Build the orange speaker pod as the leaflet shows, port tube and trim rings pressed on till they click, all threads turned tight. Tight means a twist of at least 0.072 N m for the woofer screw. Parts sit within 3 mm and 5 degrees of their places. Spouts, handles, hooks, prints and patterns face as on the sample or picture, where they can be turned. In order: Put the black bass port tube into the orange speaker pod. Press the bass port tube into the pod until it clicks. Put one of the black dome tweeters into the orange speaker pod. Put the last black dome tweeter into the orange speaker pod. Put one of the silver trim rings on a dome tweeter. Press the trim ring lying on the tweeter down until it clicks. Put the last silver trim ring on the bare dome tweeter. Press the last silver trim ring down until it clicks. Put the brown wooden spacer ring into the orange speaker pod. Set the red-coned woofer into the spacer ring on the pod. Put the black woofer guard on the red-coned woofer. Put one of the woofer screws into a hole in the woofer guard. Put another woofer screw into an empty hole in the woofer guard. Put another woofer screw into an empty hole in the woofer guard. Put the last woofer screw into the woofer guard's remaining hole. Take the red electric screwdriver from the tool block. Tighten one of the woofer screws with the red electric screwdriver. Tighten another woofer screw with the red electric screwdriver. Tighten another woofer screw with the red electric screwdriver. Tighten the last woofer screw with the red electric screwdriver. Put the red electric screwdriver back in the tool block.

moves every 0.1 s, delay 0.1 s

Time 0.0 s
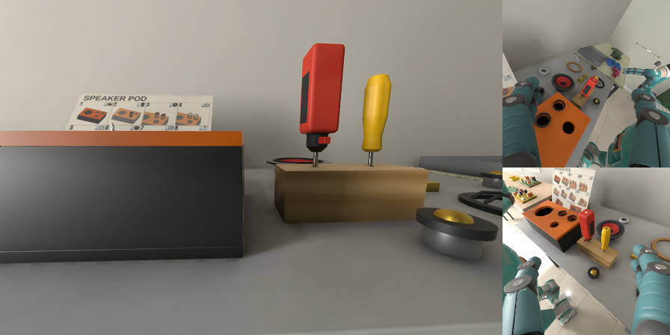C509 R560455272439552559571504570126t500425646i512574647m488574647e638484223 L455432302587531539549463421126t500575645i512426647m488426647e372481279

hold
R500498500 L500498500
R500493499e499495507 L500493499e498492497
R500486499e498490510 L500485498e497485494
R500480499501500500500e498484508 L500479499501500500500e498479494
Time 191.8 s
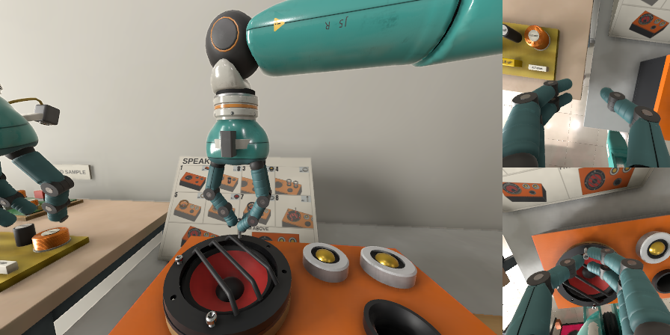C509 R496528311502600505598499481003t500489645i512510646m488508646e565469282 L425522304496595530600505499040t500529646i512472647m488472647e366461244

R500504500
R500502500
hold
hold
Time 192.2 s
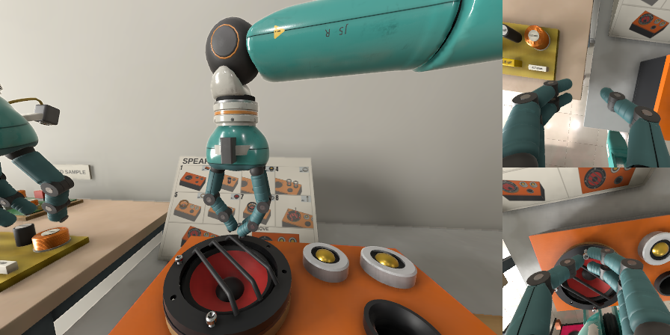C509 R496530311502600505598499481003t500489645i512510646m488508646e565470282 L425522304496595530600505499040t500529646i512472647m488472647e366461244

hold
R500501500
R500502500
R500502500
R500502500
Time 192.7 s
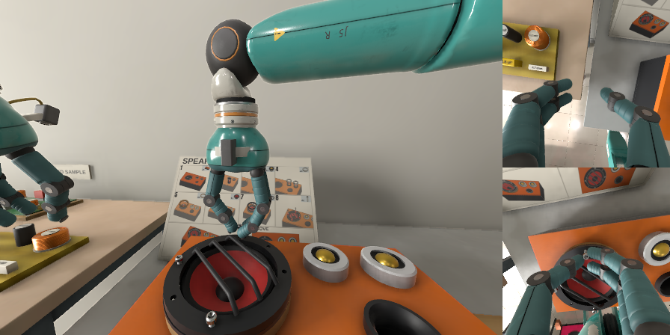C509 R496531311502600505598499481003t500489645i512510646m488508646e565471282 L425522304496595530600505499040t500529646i512472647m488472647e366461244

Ri500499500
R500501500
hold
hold
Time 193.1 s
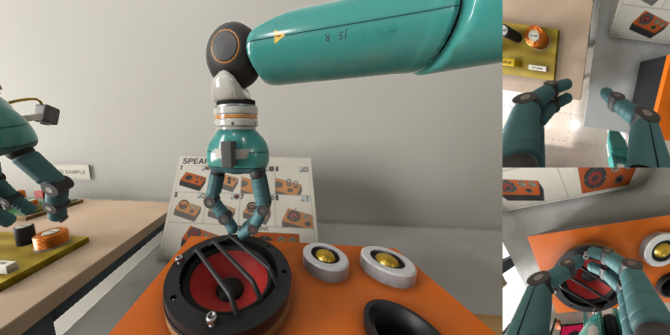C509 R496531311502600505598499481003t500489645i512510647m488508646e565471282 L425522304496595530600505499040t500529646i512472647m488472647e366461244

R500502500500500501500
R499504501
R500503501i500499500
R500501500t500499500i500501500m500501500
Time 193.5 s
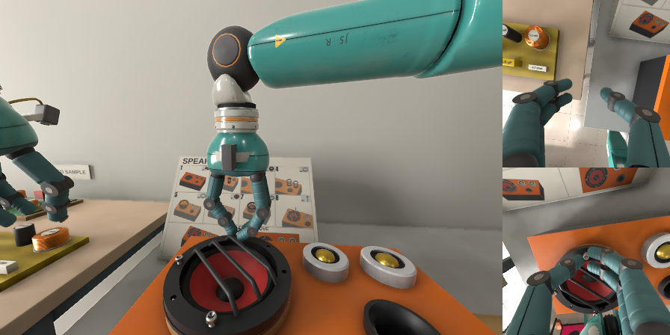C509 R496532311501600505598500481003t500489645i512510647m488508646e565472282 L425522304496595530600505499040t500529646i512472647m488472647e366461244

Rt500497500i500502500m500503500
Rt500496500i500504500m500504500
Rt500496500i500505500m500505500
hold
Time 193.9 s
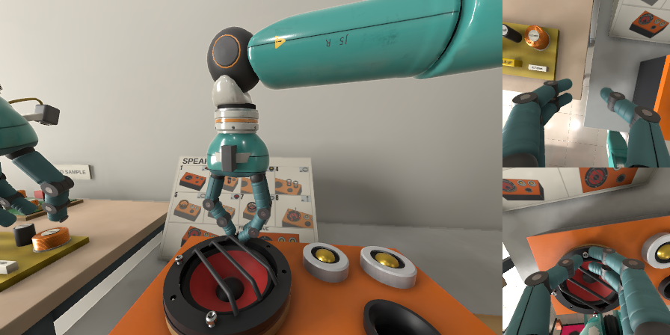C509 R496532311501600505598500481008t500486645i512512647m488511646e565472282 L425522304496595530600505499040t500529646i512472647m488472647e366461244

Ri500503500
R500499500
R500491500501501500500
R503480500
